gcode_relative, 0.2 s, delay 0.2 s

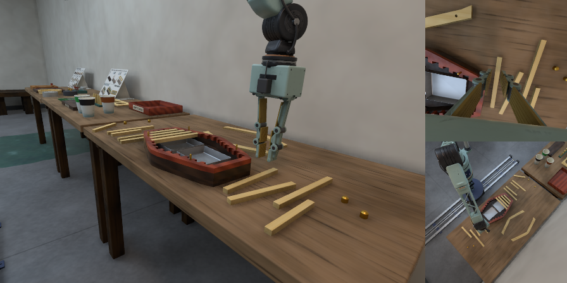R 846 -343 81, -2 2 -100, 0 -100 -2, 28. Camera 273 -741 307, 64 71 -29, 75 -66 4

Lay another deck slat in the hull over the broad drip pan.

G91 G1 X-0.4 Y-0.3 Z-3.6 A0.0 B-0.2 C0.0 S28.0
